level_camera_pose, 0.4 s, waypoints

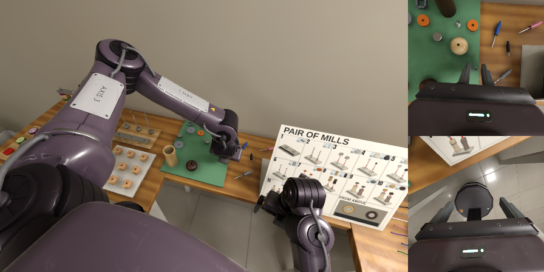R 221 586 155, 0 100 0, 84 0 -55, 110. L 94 601 409, 15 89 43, 94 0 -34, 24. Base. Head 33 49. Camera 676, 0 76 65, 100 0 0
R555647289500600500584500445110 L523650352515589543594500466024 B500500500 E500500

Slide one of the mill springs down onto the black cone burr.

L523660352
